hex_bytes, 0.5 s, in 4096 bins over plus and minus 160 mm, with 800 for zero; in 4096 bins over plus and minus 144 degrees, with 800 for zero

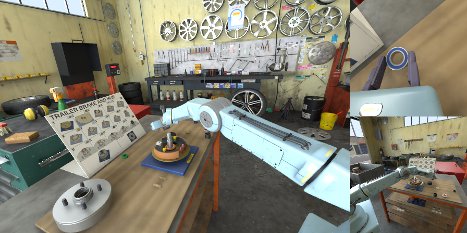R -125 398 901, -47 56 68, 82 0 57, 44. Base. Camera 451, -3 36 93, 100 8 0

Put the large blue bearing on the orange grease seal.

77A6FF3E383F7F77CD8BD800800800
